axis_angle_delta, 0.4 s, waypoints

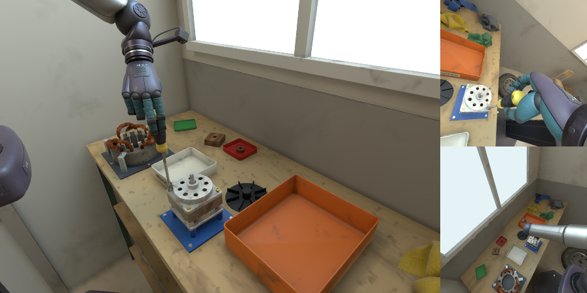R 418 -159 1122, 0 0 -100, -42 -91 0, 38, tips 16 20 125, 24 73 125, 6 73 125, -10 41 63, -21 40 57. Base. Camera 221 -652 1360, 51 69 -51, 78 -62 -5

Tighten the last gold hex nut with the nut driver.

gripper: 3.1; thumb: 0.0 0.6 0.0; index: 0.0 -0.5 0.0; middle: 0.0 -0.5 0.0; ring: 0.0 -0.1 0.3; little: 0.0 0.0 0.2
